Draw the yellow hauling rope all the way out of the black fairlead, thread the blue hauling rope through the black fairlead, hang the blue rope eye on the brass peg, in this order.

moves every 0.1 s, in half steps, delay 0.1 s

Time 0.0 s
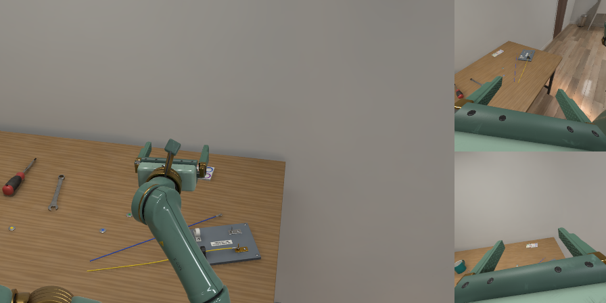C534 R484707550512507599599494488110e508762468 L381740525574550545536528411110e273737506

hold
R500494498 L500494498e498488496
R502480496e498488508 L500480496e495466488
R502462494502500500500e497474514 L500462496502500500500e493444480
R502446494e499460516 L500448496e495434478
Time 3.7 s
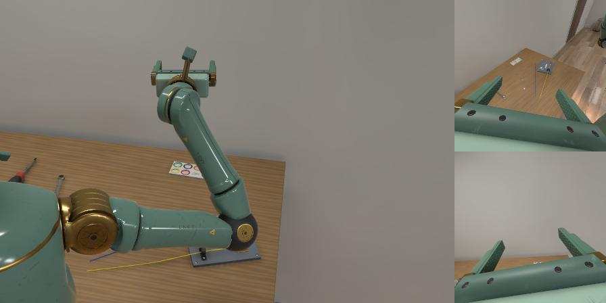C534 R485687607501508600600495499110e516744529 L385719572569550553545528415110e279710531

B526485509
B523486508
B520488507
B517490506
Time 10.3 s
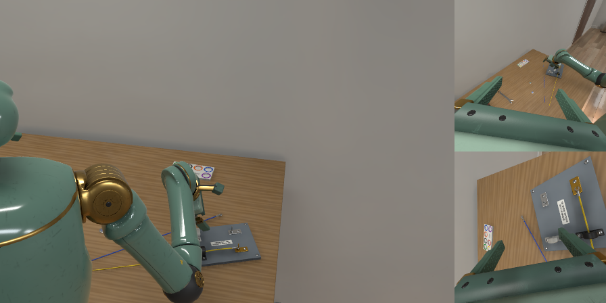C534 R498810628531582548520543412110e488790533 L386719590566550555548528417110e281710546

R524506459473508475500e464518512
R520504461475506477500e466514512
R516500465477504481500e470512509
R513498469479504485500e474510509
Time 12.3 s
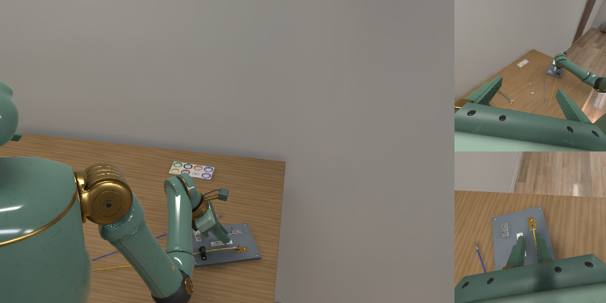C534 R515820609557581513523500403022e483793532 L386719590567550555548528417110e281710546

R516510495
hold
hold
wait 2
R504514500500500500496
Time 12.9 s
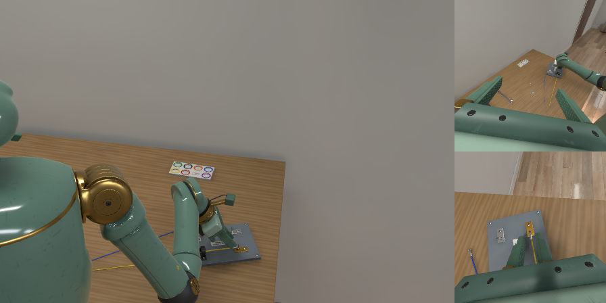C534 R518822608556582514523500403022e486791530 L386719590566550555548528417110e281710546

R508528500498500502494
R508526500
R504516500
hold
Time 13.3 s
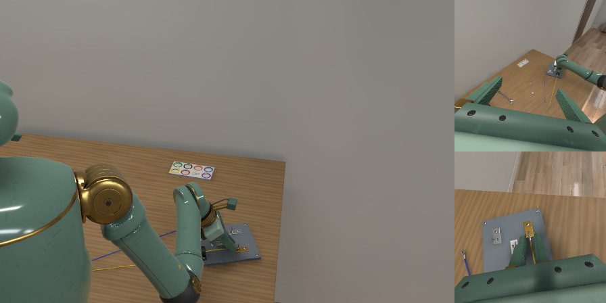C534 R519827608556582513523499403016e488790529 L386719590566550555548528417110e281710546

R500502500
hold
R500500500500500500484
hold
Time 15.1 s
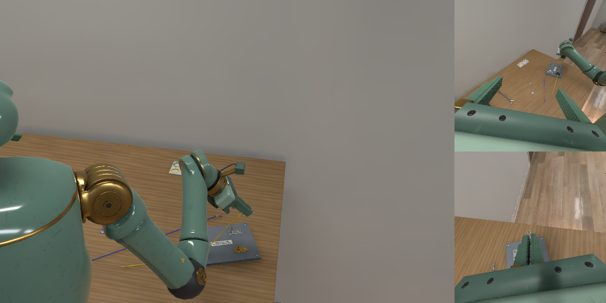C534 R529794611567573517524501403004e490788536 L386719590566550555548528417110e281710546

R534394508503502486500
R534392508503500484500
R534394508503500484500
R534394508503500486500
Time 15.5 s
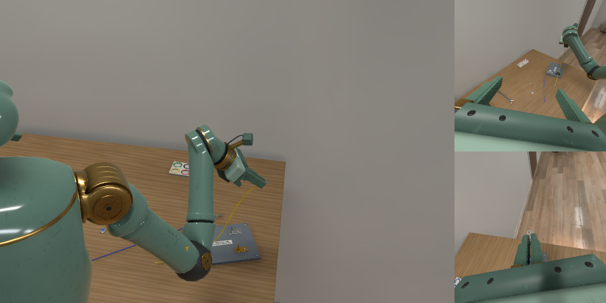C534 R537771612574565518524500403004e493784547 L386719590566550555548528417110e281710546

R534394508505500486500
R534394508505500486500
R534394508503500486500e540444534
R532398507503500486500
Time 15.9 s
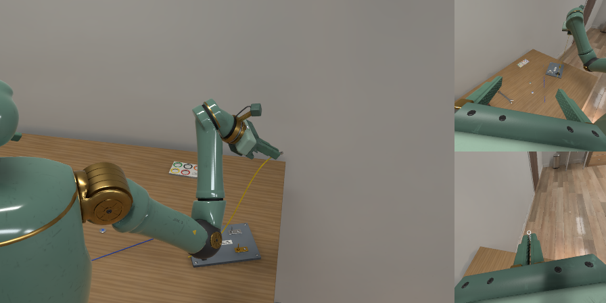C534 R545746614581555520523500403004e501772559 L386719590566550555548528417110e281710546

R526420505503500488500
R516446503504500492500
R508472502
R502490500
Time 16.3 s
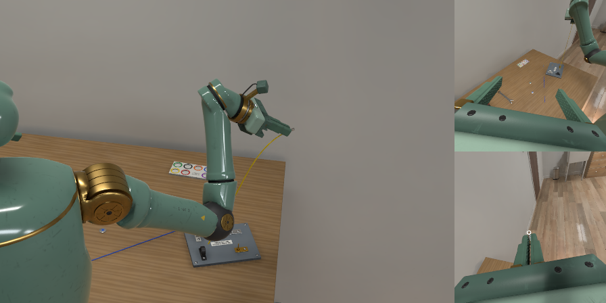C534 R549734615584550520523501403004e505765561 L386719590566550555548528417110e281710546

hold
hold
hold
hold
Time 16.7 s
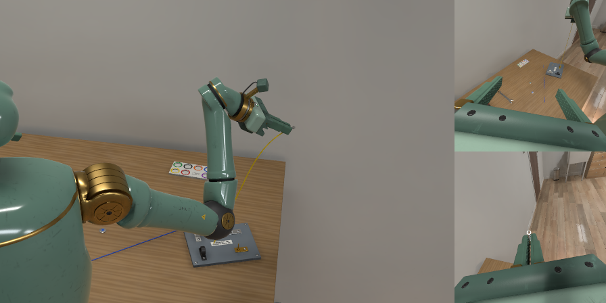C534 R549734615584550521523501403004e506764561 L386719590566550555548528417110e281710546

hold
R476500509498496502500
R449500518498492504500
R421500528496488506500e425526567
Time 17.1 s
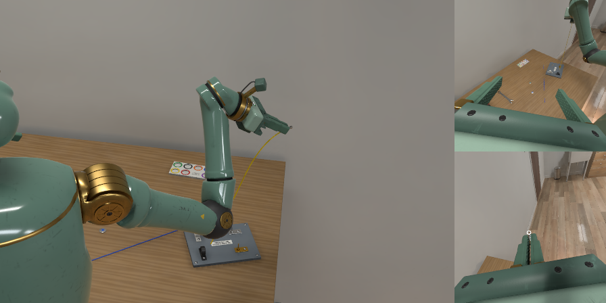C534 R544734617583551523526500403004e502766565 L386719589566550555548528417110e281710546

R403500534494484508500e392528587
R394498537494484508500e374520590
R392498537496484508500e373510578
R392500537496484508500e377500564
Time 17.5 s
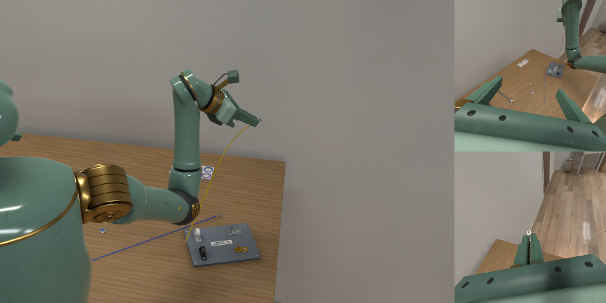C534 R526733624577556530536499407004e485770579 L386719590566550555548528417110e281710546

R394500537494482508500e380494549
R396500537494482508500e384488537
R398504537494482510500e391486525
R408512536494484510500e404490512
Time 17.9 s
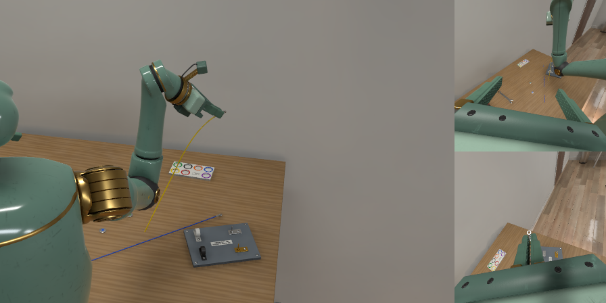C534 R503733633569562537548499412004e459769591 L386719590566550555548528417110e281710546

R417520534496484508500e418496502
R431532531496482508500e432506493
R443540531496484508500e443512487
R459552528496492508500e457516480
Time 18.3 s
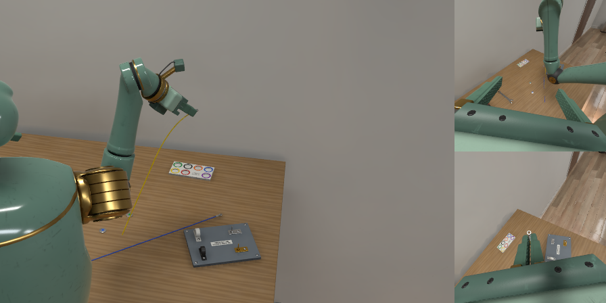C534 R487738640560567543559499419004e441768592 L386719590566550555548528417110e281710546

R473560523496498506500e475524475
R487572521496500506500
R499582520496502506500
R511592520496502506500
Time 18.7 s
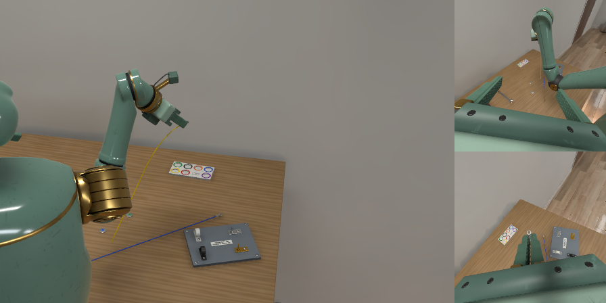C534 R482752645556571542560500420004e436773587 L386719590566550555548528417110e281710546

R521598517496502506500
R527602515496502504500
R529604515496502504500
R529604515498502506500
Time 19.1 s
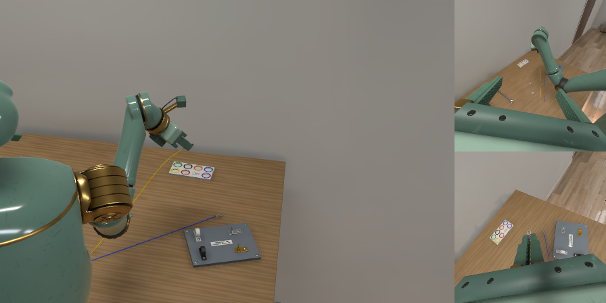C534 R486773649555574539558499419004e442782579 L386719590566550555548528417110e281710546

R529604517498502506500
R527604517496502506500
R527604517
R529604515498502504500
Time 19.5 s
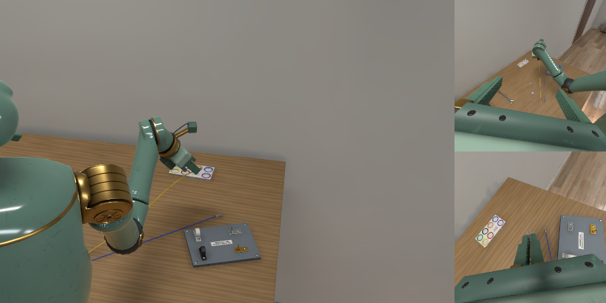C534 R492796653552578535557500418004e451788572 L386719590566550555548528417110e281710546

R529604515498502506500
R529602517496502506500
R527598517496500506500
R521576513
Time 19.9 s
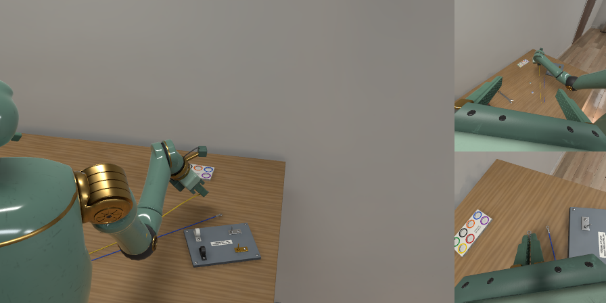C534 R498821657550581532555499417004e461789569 L386719590566550555548528417110e281710546

R516554507
R510532506
R506518504502500500516
R502506502
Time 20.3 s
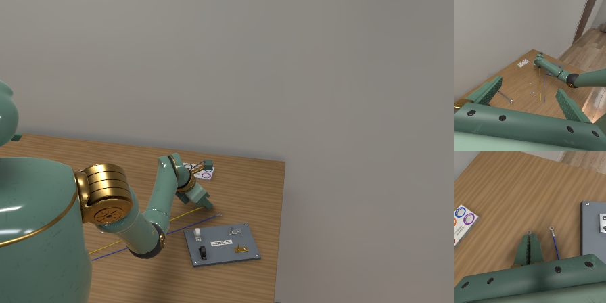C534 R501830659549581533556500417015e464788569 L386719590566550555548528417110e281710546

hold
R500498500
hold
hold
R498478502500494500500
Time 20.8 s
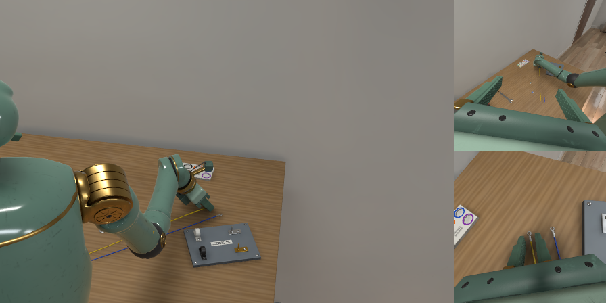C534 R501830659549581533556500417020e464788569 L386719590566550555548528417110e281710546

R498454498500488500504
R497436480500494500500
R494434462500506498504
R492452444502512496500
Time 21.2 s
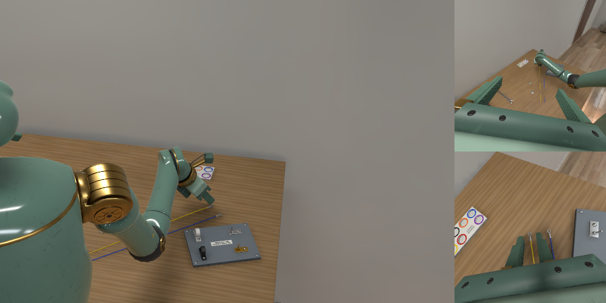C534 R500818655548580535558500419026e463790566 L386719590566550555548528417110e281710546

R491480436502512494500
R494502444502508494500
R496512460502504496500
R499510480
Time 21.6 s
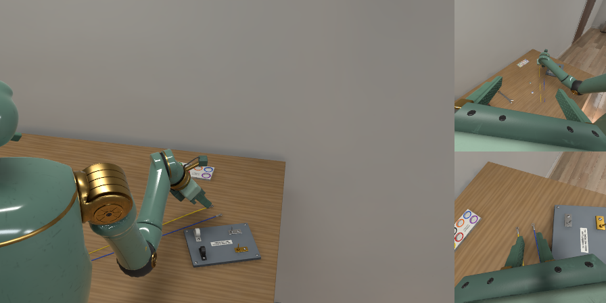C534 R499816645553578533554500416026e460794559 L386719590567550555548528417110e281710546

hold
R500502498
hold
hold
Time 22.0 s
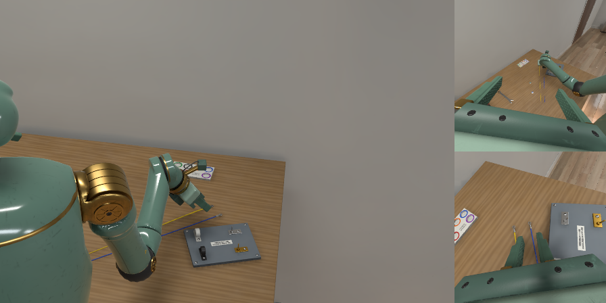C534 R499818643553578533553500415026e460795556 L386719590566550555548528417110e281710546

hold
R498512498500500500497
R498528498500500498492
R498542496
R498550496502500500497
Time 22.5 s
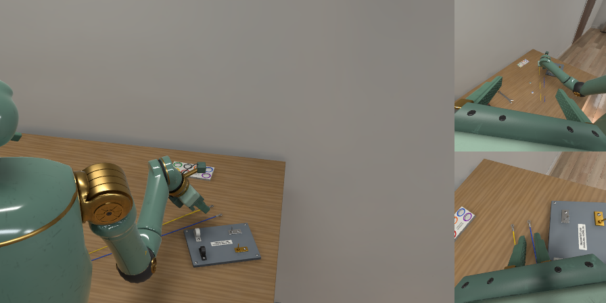C534 R498821643553578533553499415018e460796555 L386719590566550555548528417110e281710546

R498542496502498500500
R498528496
R500512498
R500504498
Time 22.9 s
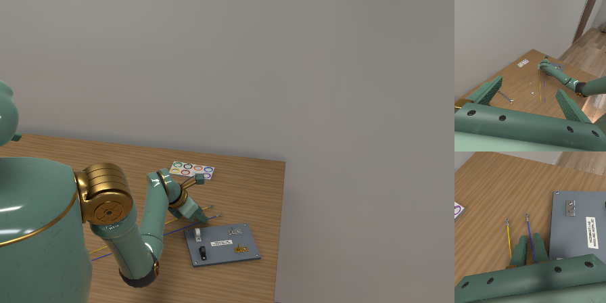C534 R498829643554577534554500416015e462796552 L386719590566550555548528417110e281710546

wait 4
R500500500
R500502500
R500504500
R500508500
R500500500
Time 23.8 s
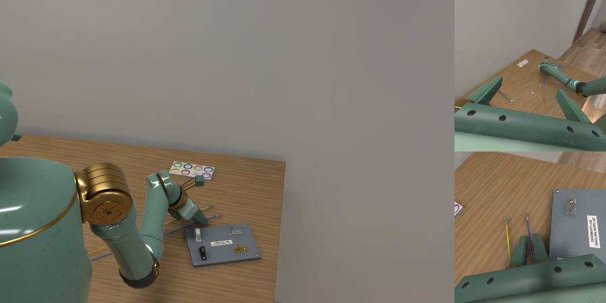C534 R498830642554577534554500416014e462796552 L386719589566550555548528417110e281710546

hold
hold
hold
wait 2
R500500500500500500497
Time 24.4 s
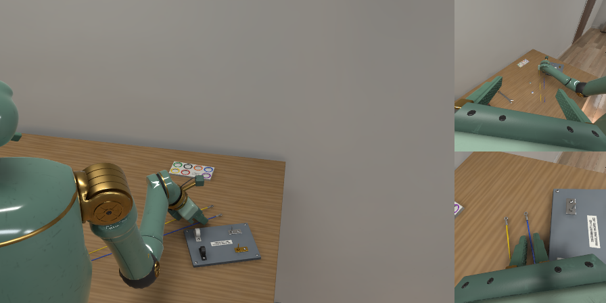C534 R497830642554577534554500416014e462796552 L386719590566550555548528417110e281710546

hold
R502500500
R502500498500500500497
hold
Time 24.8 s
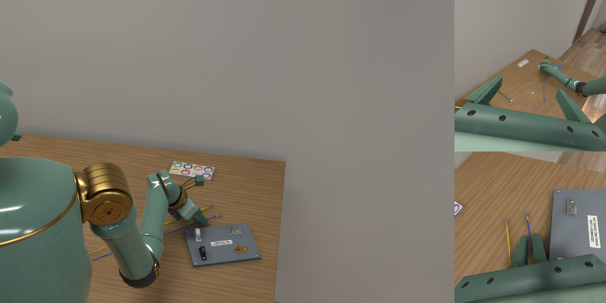C534 R497830643554577534554500416007e462796552 L386719590566550555548528417110e281710546

R500500500500500500497
hold
hold
hold
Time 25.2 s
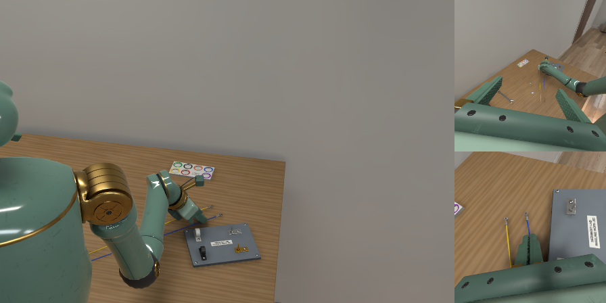C534 R498830642554577534554500416002e462796552 L386719590566550555548528417110e281710546

hold
R500484500
R500466498
R494442490500506500500
R485422479500514500500
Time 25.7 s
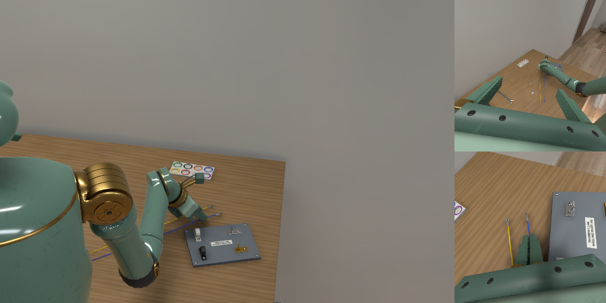C534 R498827642553577534554500416002e462796552 L386719590566550555548528417110e281710546

R475410471500518500500
R474408465498520500500
R479426471498518500500
R485450481498514500500
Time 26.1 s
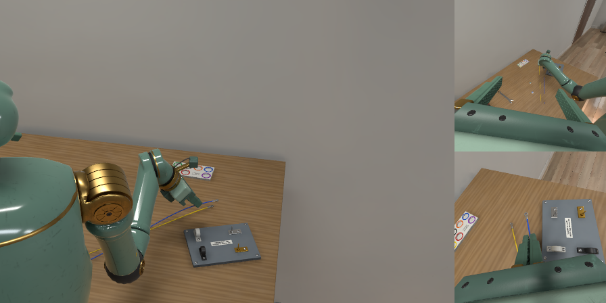C534 R493807636557578527543500410002e448796557 L386719590566550555548528417110e281710546

R494474490
hold
hold
R500500498
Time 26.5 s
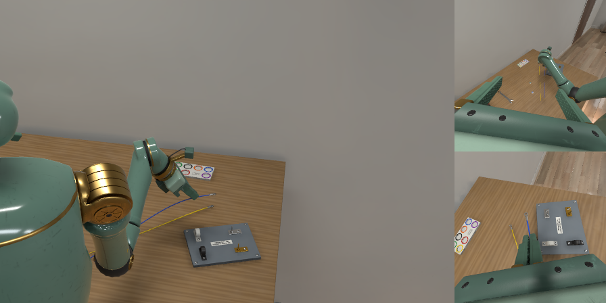C534 R491802634558578524539500408002e446795559 L386719590566550555548528417110e281710546

hold
hold
hold
hold
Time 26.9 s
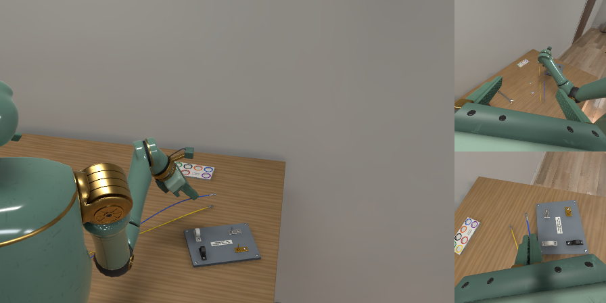C534 R491802634558578524539499408002e446795559 L386719590566550555548528417110e281710546

hold
hold
hold
hold
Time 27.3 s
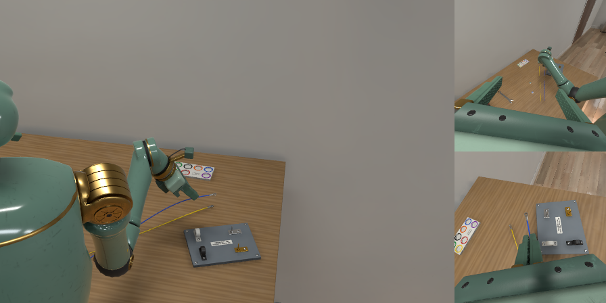C534 R491803634558578524539499408002e446795559 L386719590566550555548528417110e281710546

hold
hold
hold
hold
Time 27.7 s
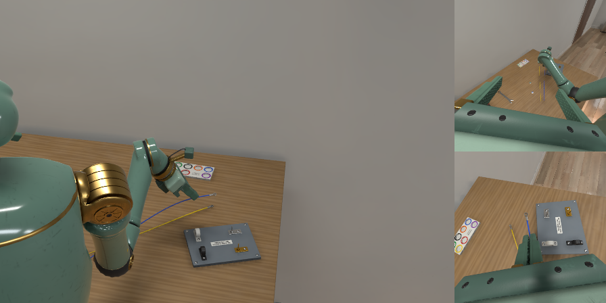C534 R491803634558578524539499408002e446795559 L386719590566550555548528417110e281710546

hold
hold
hold
hold
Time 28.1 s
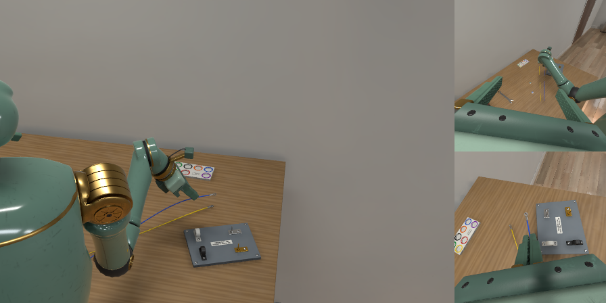C534 R491803634558578524539499408002e446795559 L386719590566550555548528417110e281710546

hold
Re520502497
R500498500e550502494
R502498500502500500500e568500493
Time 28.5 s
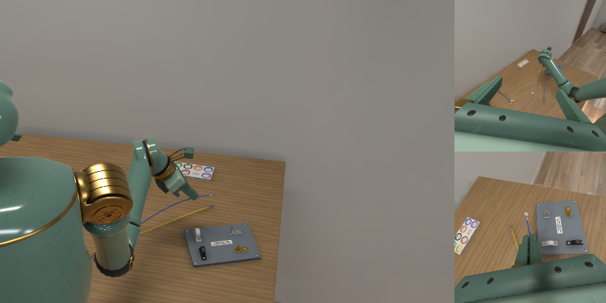C534 R491803634558578524539499408002e451795558 L386719590567550555548528417110e281710546

R502498500e572496493
Re572492497
R491496488e544496492
R477496471500502500500e497506482
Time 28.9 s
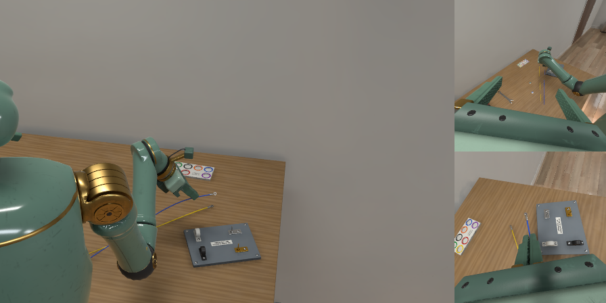C534 R491802634558577524539500408002e464794556 L386719590567550555548528417110e281710546

R456494450500504500500e459516470
R441492431500506500500e436522459
R432490421500508500500e426522451
R430490419500508500500e420516448
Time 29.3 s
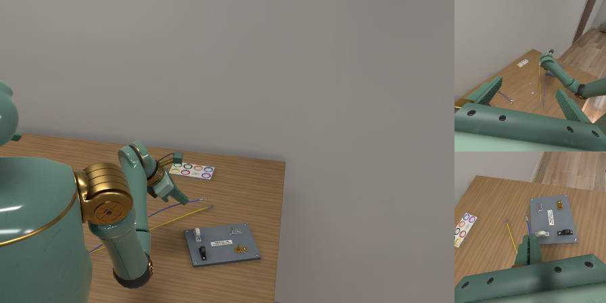C534 R483801625559578523537500407002e456797551 L386719590566550555548528417110e281710546

R434492421498508500500e421510445
R441496425498508500500
R455508434500508500500
R476522445500508498500e494504444
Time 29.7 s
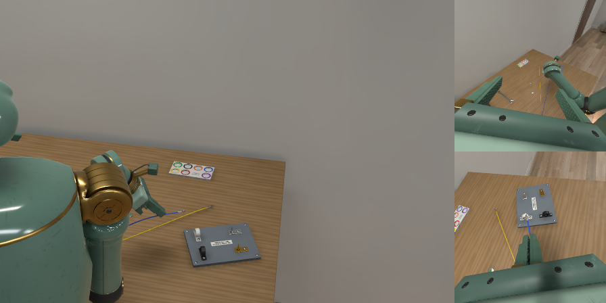C534 R469800609559578520532501405002e441800539 L386719590566550555548528417110e281710546

R500538458498508498500
R523554473498506498500
R543570486500506500500
R556578494500506500500
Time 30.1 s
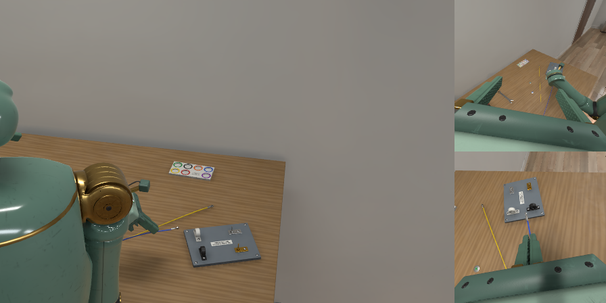C534 R468807600561577517527500404002e444801528 L386719590567550555548528417110e281710546

R554568496
R540548498500502498500
R520528499
R506510500
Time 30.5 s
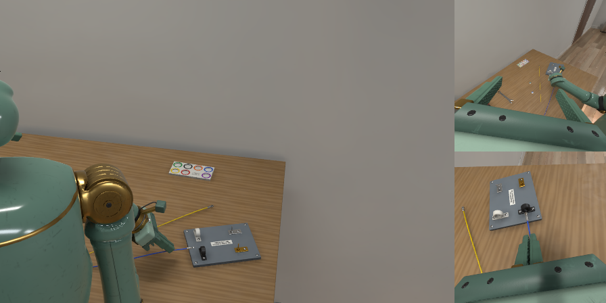C534 R478822599563577515524500403002e457800522 L386719590566550555548528417110e281710546

hold
hold
hold
hold
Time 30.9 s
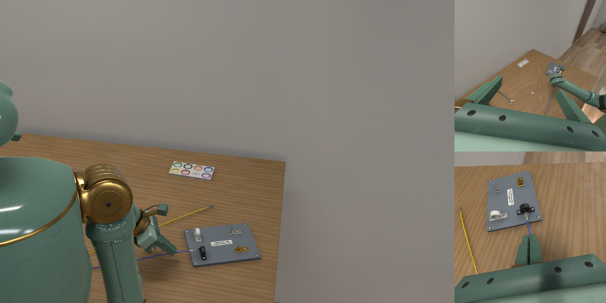C534 R479823599563576515523500403002e458800522 L386719590566550555548528417110e281710546

hold
hold
hold
hold
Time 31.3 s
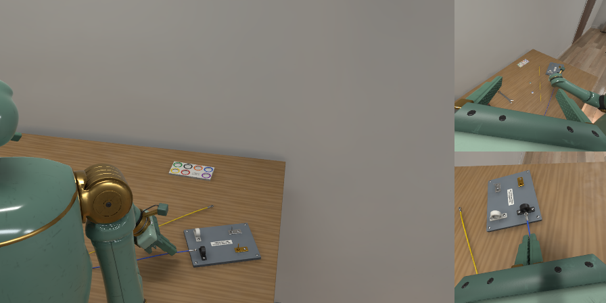C534 R479823599563576515524500403002e458800522 L386719590566550555548528417110e281710546

hold
hold
hold
hold
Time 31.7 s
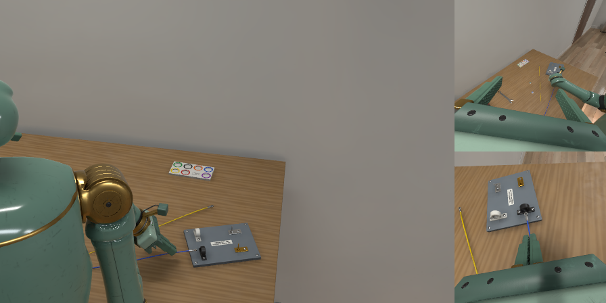C534 R479823599563576515524500403002e458800522 L386719590566550555548528417110e281710546

hold
hold
hold
hold
